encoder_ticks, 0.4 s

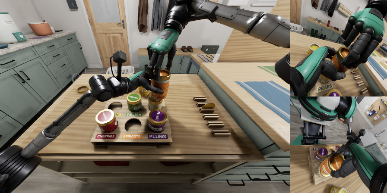R joints 119 23 -92 62 143 -104 -88, 505 -60 260, -4 2 -100, -74 67 4, 65, tips 15 3 125, 24 82 126, 6 84 125, -10 43 56, -22 42 51. L joints 50 34 -40 123 46 -50 86, 510 -57 202, 0 -91 -41, -100 1 -2, 65, tips 14 -9 124, 20 -89 125, 4 -90 125, -13 -88 121, -28 -103 103. Torso joints 183. Base. Head 0 30. Camera 180 0 434, 75 0 -67, 0 -100 0
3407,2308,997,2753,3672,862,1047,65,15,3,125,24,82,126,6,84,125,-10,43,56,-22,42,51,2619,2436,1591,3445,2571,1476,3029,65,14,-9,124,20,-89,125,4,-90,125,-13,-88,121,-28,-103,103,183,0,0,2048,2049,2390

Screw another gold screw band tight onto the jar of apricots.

3419,2332,988,2805,3643,914,1122,50,16,16,125,23,77,125,6,78,124,-10,43,56,-22,42,51,2621,2436,1592,3447,2571,1474,3031,51,17,-41,118,20,-73,125,4,-80,124,-12,-83,121,-28,-103,103,183,0,0,2048,2049,2390
